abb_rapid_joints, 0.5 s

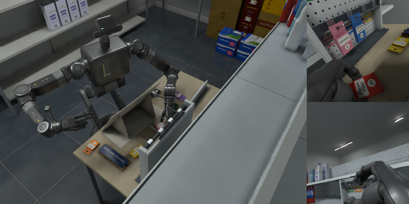R joints 56 90 -54 95 18 56 121, 444 -341 345, 8 97 -22, 71 10 69, 34, tips 15 22 125, 24 71 125, 6 72 126, -10 41 66, -21 39 59. L joints 48 37 -46 103 51 -60 37, 532 91 39, -4 -37 -93, -95 29 -8, 45, tips 15 -15 124, 23 -75 125, 7 -75 125, -10 -41 57, -21 -40 52. Torso joints 231. Base. Camera 1291 -576 1279, -56 42 -71, 61 80 0
T_ROB_R: MoveAbsJ [56.4,89.5,-53.9,95.0,18.3,56.1,121.5], vmax, fine, tool0;
T_ROB_R: g_MoveTo 34.3;
T_ROB_R: Set_thumb [14.7,22.2,124.6];
T_ROB_R: Set_index [24.0,71.4,125.5];
T_ROB_R: Set_middle [6.1,71.7,125.6];
T_ROB_R: Set_ring [-9.6,40.6,66.2];
T_ROB_R: Set_little [-21.5,39.4,59.4];
T_ROB_L: MoveAbsJ [47.6,37.3,-46.2,103.5,50.7,-59.8,37.0], vmax, fine, tool0;
T_ROB_L: g_MoveTo 44.9;
T_ROB_L: Set_thumb [15.1,-15.3,124.4];
T_ROB_L: Set_index [23.4,-75.3,125.5];
T_ROB_L: Set_middle [6.8,-75.2,125.2];
T_ROB_L: Set_ring [-9.5,-40.7,57.1];
T_ROB_L: Set_little [-21.1,-39.9,52.0];
Set_torso [231.3];
Set_base [0.0,0.0,0.0];

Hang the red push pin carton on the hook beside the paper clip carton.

T_ROB_R: MoveAbsJ [54.7,85.0,-51.7,113.4,36.9,22.2,108.1], vmax, fine, tool0;
T_ROB_R: g_MoveTo 34.1;
T_ROB_R: Set_thumb [14.8,22.3,124.6];
T_ROB_R: Set_index [24.0,71.5,125.4];
T_ROB_R: Set_little [-21.5,39.5,59.2];
T_ROB_L: MoveAbsJ [38.7,44.4,-42.7,109.3,41.9,-36.9,30.9], vmax, fine, tool0;
T_ROB_L: g_MoveTo 30.1;
T_ROB_L: Set_thumb [16.0,-26.8,123.1];
T_ROB_L: Set_index [22.9,-69.8,125.1];
T_ROB_L: Set_middle [6.6,-69.1,123.9];
T_ROB_L: Set_ring [-10.3,-42.4,55.9];
T_ROB_L: Set_little [-21.1,-40.9,51.1];
Set_base [0.1,0.0,0.0];
